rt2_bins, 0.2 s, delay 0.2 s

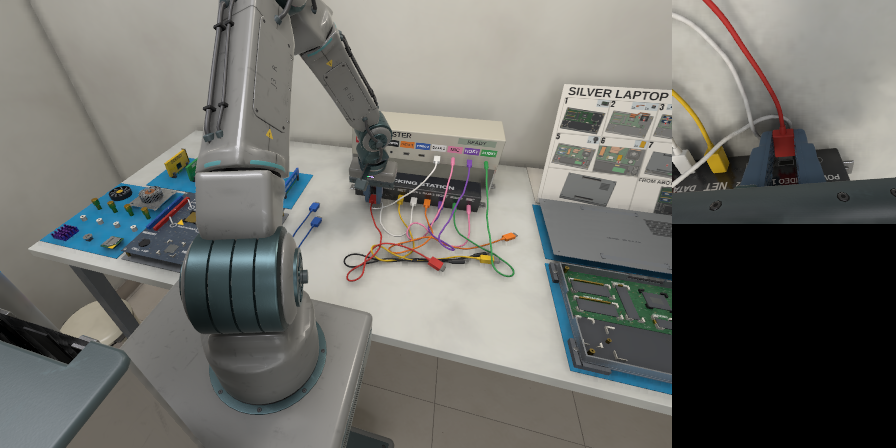R 580 -44 25, 26 1 -97, 0 100 1, 19. Base. Camera -144 -176 550, 73 24 -64, 29 -96 -3

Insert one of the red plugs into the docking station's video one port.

0 131 128 129 128 128 128 255 128 128 128
